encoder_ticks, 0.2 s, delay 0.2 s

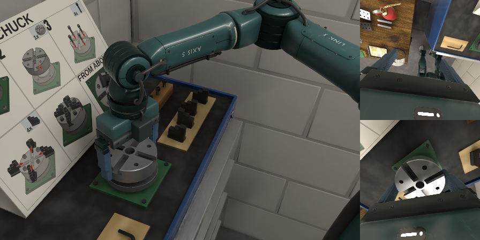R joints 96 35 -98 92 -85 85 -105, 501 -156 52, 0 0 -100, -33 -95 0, 105. L joints -32 138 50 92 130 -95 37, 436 259 285, 0 0 -100, 0 -100 0, 110. Torso joints 444. Base. Camera 245 276 552, 27 -73 -63, -92 -38 6
3142,2449,931,3089,1077,3015,850,105,1687,3617,2622,3097,3522,972,2467,110,444,0,0,2048

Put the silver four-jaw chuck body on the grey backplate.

3141,2457,931,3107,1072,3010,864,95,1689,3614,2621,3101,3521,972,2469,110,444,0,0,2048
